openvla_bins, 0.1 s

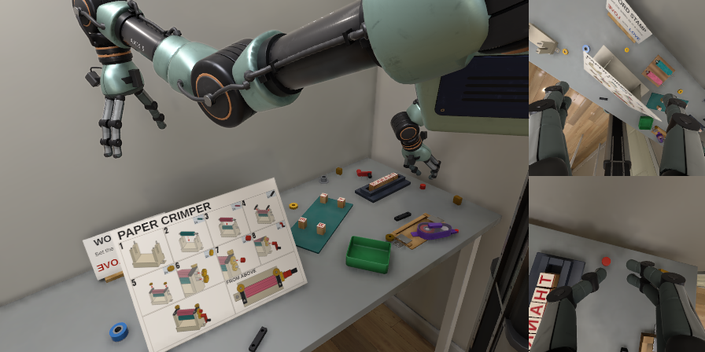R 557 -12 1149, 55 60 59, 68 10 -73, 28, tips 0 -23 145, 12 21 147, -12 22 147. L -261 -85 687, 9 87 48, 38 -47 79, 126, tips 0 75 145, 12 -74 147, -12 -74 147. Base. Camera 1472, -9 -87 -48

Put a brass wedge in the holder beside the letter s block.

142 135 116 131 134 126 56 128 128 128 128 128 128 128 128 128 128 128 128 128 128 128 255 128 128 128 128 128 128 128 128 128 128 128 128
